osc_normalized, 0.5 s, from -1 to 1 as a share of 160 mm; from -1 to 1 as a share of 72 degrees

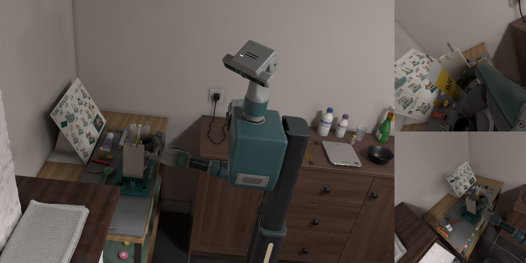R 478 -407 152, 90 -22 -38, -24 -97 0, 29, tips 14 22 124, 23 66 125, 6 65 125, -10 43 56, -22 42 51. Base. Camera 241 1112 1194, -1 -85 -52, -99 -5 10

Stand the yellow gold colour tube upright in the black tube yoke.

[0.000, -0.004, -0.072, 0.000, 0.000, 0.000, 0.70, 0.000, 0.000, 0.000, 0.000, 0.000, 0.000, 0.000, 0.000, 0.000, 0.000, 0.000, 0.000, 0.000, 0.000, 0.000, 0.000, 0.000, 0.000]
